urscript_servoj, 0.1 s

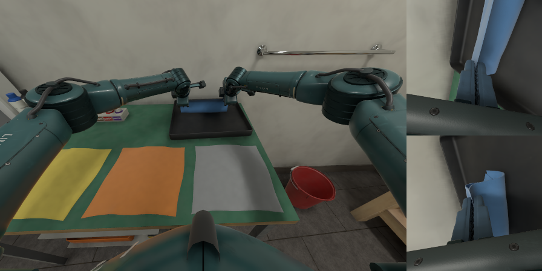R joints 100 14 -113 55 -103 45 -40, 744 -110 87, 70 5 -71, -71 -6 -70, 2. L joints 94 12 -100 58 60 -58 -29, 729 92 87, 70 5 -71, -71 -4 -70, 2. Torso joints 264. Base. Head 0 41. Camera 113 0 400, 75 0 -66, 0 -100 0
servoj([1.7474, 0.2417, -1.9760, 0.9664, -1.8034, 0.7793, -0.7033]) # right
rq_move(249) # right
servoj([1.6479, 0.2177, -1.7421, 1.0086, 1.0473, -1.0192, -0.5029]) # left
rq_move(250) # left
set_torso([0.264])
set_base([0.000, 0.000, 0.0000])
set_head([-0.0004, 0.7222])

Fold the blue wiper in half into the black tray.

servoj([1.7471, 0.2630, -1.9865, 1.0176, -1.8091, 0.8039, -0.6744]) # right
rq_move(253) # right
servoj([1.6361, 0.2388, -1.7366, 1.0482, 1.0650, -1.0474, -0.4915]) # left
rq_move(251) # left
set_head([0.0012, 0.7229])
